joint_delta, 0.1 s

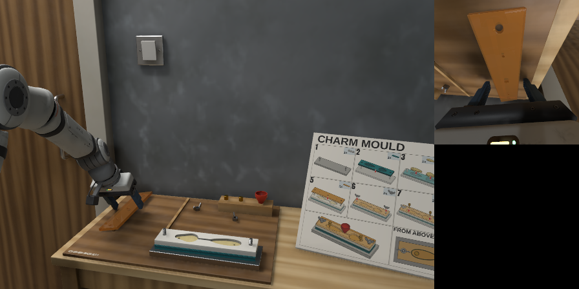R joints -34 25 102 -23 25 23, 603 327 33, 50 14 -86, -47 87 -14, 72. Torso joints 321. Base. Camera 50 -509 498, 72 63 -28, 66 -75 0

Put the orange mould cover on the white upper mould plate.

R500500500500500500475 B500500500
